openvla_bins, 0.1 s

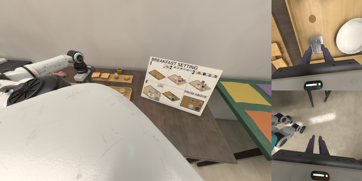R 406 445 69, 0 70 71, 88 34 -33, 18. L -329 -4 681, 0 70 71, -12 71 -69, 43. Base. Head 54 46. Camera 1368, 0 -70 -72

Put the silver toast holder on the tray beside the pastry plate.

128 128 128 128 128 128 36 128 128 128 128 128 128 75 128 128 128 128 128
